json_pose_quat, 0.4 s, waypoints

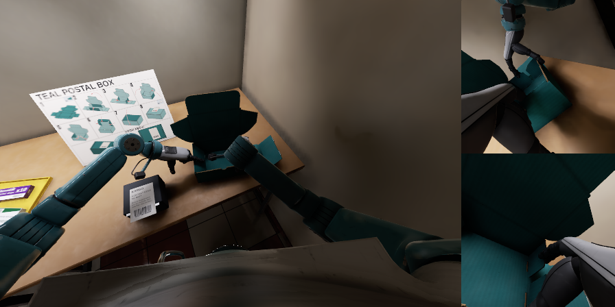R 470 -82 908, 7 -2 -100, 94 -32 7, 96, tips 15 -13 122, 21 106 124, 4 108 124. L 458 134 884, 4 -13 -99, -23 96 -13, 75, tips 15 12 123, 14 -113 120, 8 -42 73. Base. Head -6 54. Camera 120 -8 1416, 59 -6 -81, -10 -99 0
{"right": {"position": [0.470, -0.082, 0.908], "rotation": [0.029, 0.812, 0.582, 0.019], "gripper": 0.096, "thumb": [0.015, -0.013, 0.122], "index": [0.021, 0.106, 0.124], "middle": [0.004, 0.108, 0.124]}, "left": {"position": [0.458, 0.134, 0.884], "rotation": [0.015, -0.117, 0.991, -0.065], "gripper": 0.075, "thumb": [0.015, 0.012, 0.123], "index": [0.014, -0.113, 0.120], "middle": [0.008, -0.042, 0.073]}, "base": [0.000, 0.000, 0.000], "head": [-0.101, 0.941]}

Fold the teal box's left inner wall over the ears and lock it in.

{"right": {"position": [0.471, -0.082, 0.908], "rotation": [0.030, 0.812, 0.582, 0.020], "gripper": 0.085, "thumb": [0.015, 0.001, 0.125], "index": [0.021, 0.096, 0.127], "middle": [0.004, 0.096, 0.125]}, "left": {"position": [0.457, 0.135, 0.878], "rotation": [0.018, -0.106, 0.992, -0.061], "gripper": 0.089, "index": [0.021, -0.134, 0.107], "middle": [0.006, -0.053, 0.083]}}
